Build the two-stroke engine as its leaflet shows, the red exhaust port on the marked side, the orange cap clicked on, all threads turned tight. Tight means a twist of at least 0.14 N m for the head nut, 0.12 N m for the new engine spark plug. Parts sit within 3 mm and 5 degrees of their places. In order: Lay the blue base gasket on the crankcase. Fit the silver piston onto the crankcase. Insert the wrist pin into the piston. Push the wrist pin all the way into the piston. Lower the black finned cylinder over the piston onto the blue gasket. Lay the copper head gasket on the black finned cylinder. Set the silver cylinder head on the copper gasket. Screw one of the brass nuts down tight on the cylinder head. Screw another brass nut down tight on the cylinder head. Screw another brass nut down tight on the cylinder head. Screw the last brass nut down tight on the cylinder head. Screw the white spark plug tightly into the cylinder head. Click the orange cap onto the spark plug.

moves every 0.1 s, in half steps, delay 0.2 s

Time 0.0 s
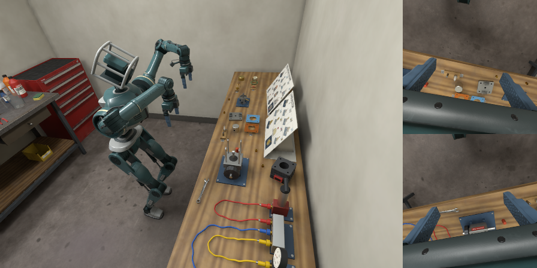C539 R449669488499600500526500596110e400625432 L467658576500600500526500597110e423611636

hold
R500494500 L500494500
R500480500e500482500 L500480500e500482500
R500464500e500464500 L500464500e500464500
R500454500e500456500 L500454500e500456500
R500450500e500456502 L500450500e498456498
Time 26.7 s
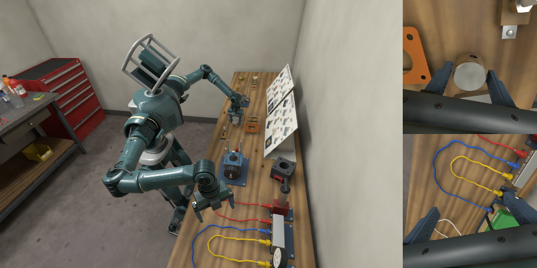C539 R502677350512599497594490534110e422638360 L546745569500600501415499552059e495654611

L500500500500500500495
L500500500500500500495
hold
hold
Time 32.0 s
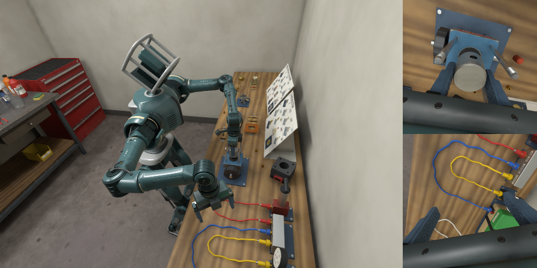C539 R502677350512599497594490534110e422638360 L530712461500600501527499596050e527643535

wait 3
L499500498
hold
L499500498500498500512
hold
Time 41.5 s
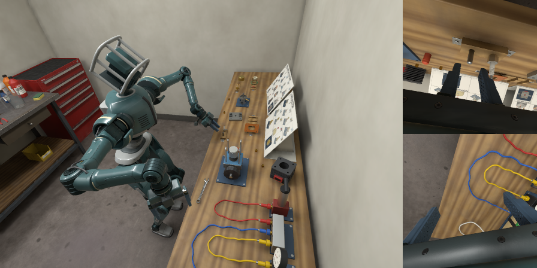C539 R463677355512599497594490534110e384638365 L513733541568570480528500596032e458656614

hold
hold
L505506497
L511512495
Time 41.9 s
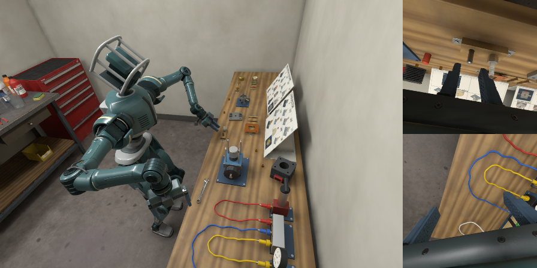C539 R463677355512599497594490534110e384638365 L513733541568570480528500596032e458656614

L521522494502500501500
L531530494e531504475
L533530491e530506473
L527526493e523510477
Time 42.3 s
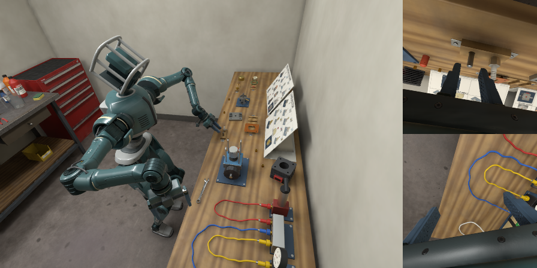C539 R463677355512599497594490534110e384638365 L517737540568571481528499596032e460657612

L517518495e515506486
L510510497
L504504499
hold
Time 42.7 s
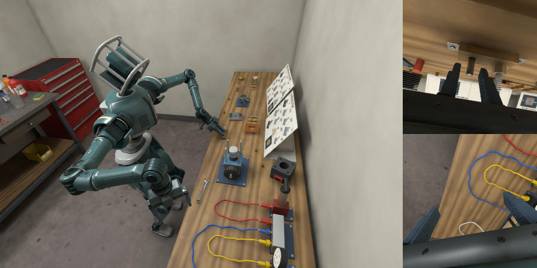C539 R463677355512599497594490534110e384638365 L522742539568571481528499596032e465658608

hold
L500500500500500500494
hold
L500500500500500500494
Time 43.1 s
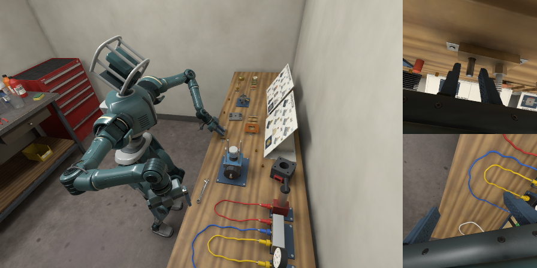C539 R463677355512599497594490534110e384638365 L522742539568571481528499596032e466659607

L500500500500500500494
L500500500500500500494
L500500500500500500494
L500500500500500500494
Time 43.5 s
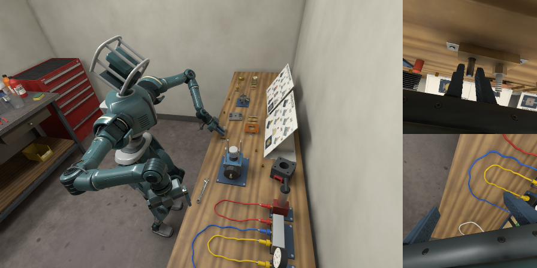C539 R463677355512599497594490534110e384638365 L522742539568571481528499596017e466659607

L500500500500500500495
hold
L500500500500500500497
L500500500500500500497
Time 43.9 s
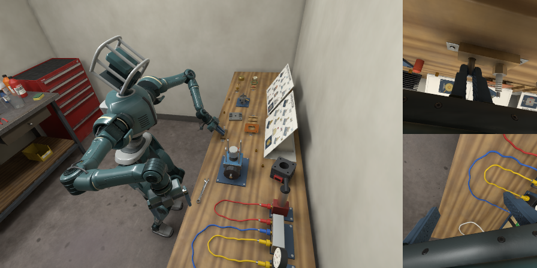C539 R463677355512599497594490534110e384638365 L522742539568571481528499596011e466659607

L500500500500500500497
L500500500500500500497
L500500500500500500497
L500500500500500500497
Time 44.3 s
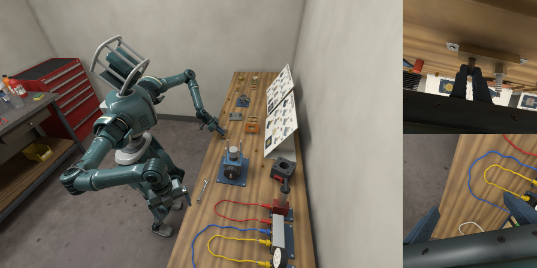C539 R463677355512599497594490534110e384638365 L522742539568571481528499596011e466659607

L500500500500500500497
L500500500500500500497
L500500500500500500497
L500500500500500500497
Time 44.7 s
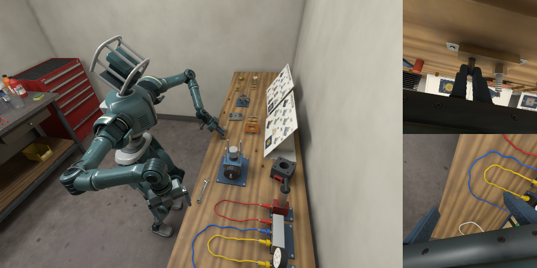C539 R463677355512599497594490534110e384638365 L522742539568571481528499596011e466659607

L500500500500500500497
L500500500500500500497
L500496500500500500497
L500490500500500500497
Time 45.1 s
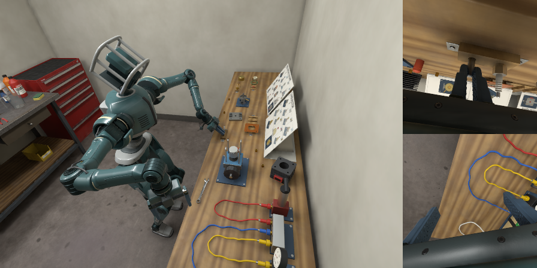C539 R463677355512599497594490534110e384638365 L522742539568571481528499596011e466659607

L500480500500500500497
L499470498500500500497
L497458490507508496497
L494448479517518493497
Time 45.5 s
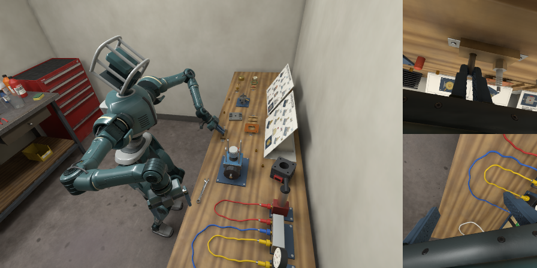C539 R463677355512599497594490534110e384638365 L522738539568571481528499596011e465657608

L492442463533532491497e512480491
L487442445546548487497e528474474
L485450436556558485500e540472462
L483456430562564483500e543476451
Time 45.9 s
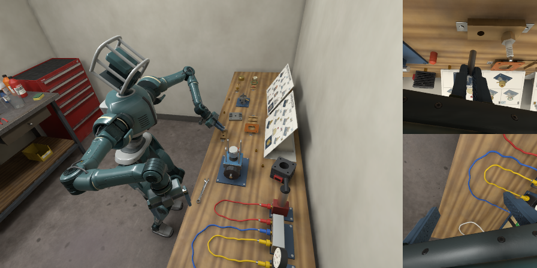C539 R463677355512599497594490534110e384638365 L520726531568571481549476584011e467652606

L482462426562564483497e548470439
L482468426561566481497e549458422
L483470428563566481497e544462424
L483472428564564483497e539464421
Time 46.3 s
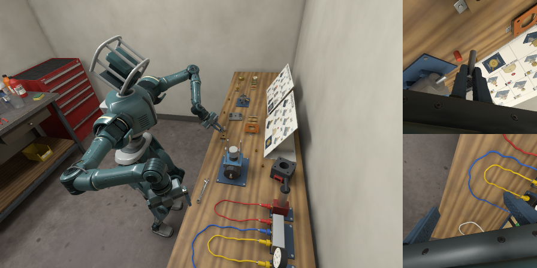C539 R463677355512599497594490534110e384638365 L517718517568571481571443541011e475647597

L483476428562564483497
L482480426562566483497
L483480428562566483497
L483482428564566483497
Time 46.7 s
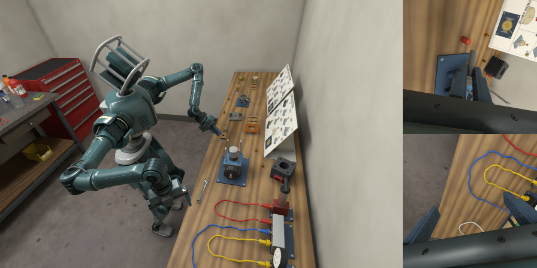C539 R463677355512599497594490534110e384637365 L513713501568571481566429474010e484638579

L483486428563564481497e504462406
L481490429562564483500e496468410
L481496429562564483500e489466406
L483502428560564484497
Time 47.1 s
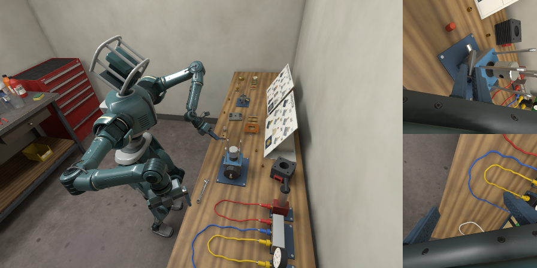C539 R463677355512599497594490534110e384638365 L509709485569570482530450419010e486628558

L487512435554558485500
L496518447544546488500
L509520462531532492500e498518461
L518514476515518496497e508528492
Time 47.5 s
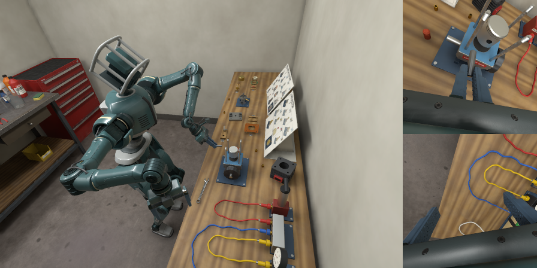C539 R463677355512599497594490534110e384638365 L506711471568571481485489402010e483622538

L522508488504506499497e509522504
L519502493500502500497e502506501
L512500497500500500497
hold
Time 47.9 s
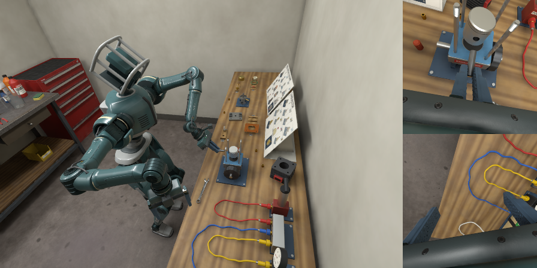C539 R463677355512599497594490534110e384638365 L509713466568571481474500404010e483625533

hold
hold
hold
hold
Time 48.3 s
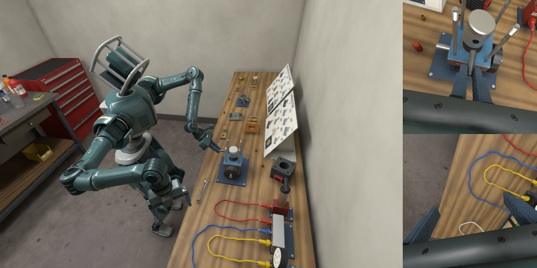C539 R463677355512599497594490534110e384638365 L510713466568571482474500404010e483625532

hold
hold
hold
hold
